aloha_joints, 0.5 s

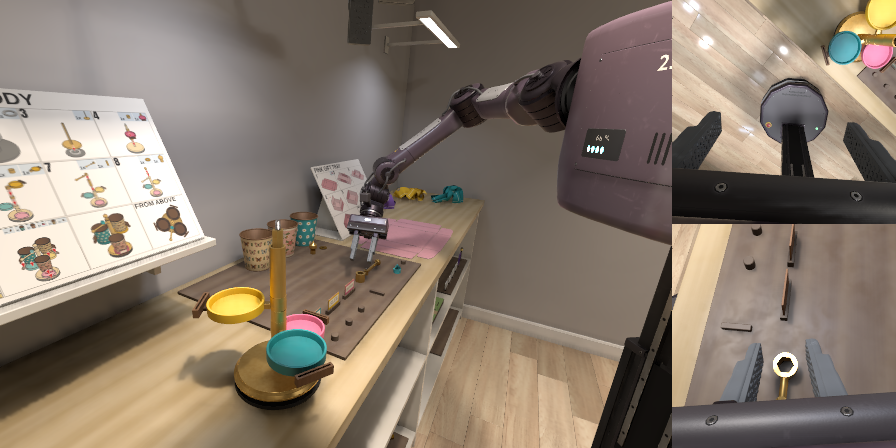R joints 37 92 -79 83 -30 45 -153, 369 -474 79, 28 61 -74, 91 -42 0, 38. L joints 154 7 -138 79 -78 67 140, 499 116 521, 0 0 -100, 0 -100 0, 110. Torso joints 840. Base. Camera 557 398 443, -12 -95 -29, -99 12 4
[2.686, 0.126, -2.406, 1.379, -1.370, 1.173, 2.440, 1.00, 0.638, 1.604, -1.376, 1.454, -0.529, 0.783, -2.670, 0.34, 0.840, 0.000, 0.000, 0.000]

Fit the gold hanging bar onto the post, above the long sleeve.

[2.686, 0.125, -2.407, 1.378, -1.370, 1.174, 2.439, 1.00, 0.622, 1.590, -1.387, 1.418, -0.512, 0.800, -2.683, 0.34, 0.840, 0.000, 0.000, 0.000]
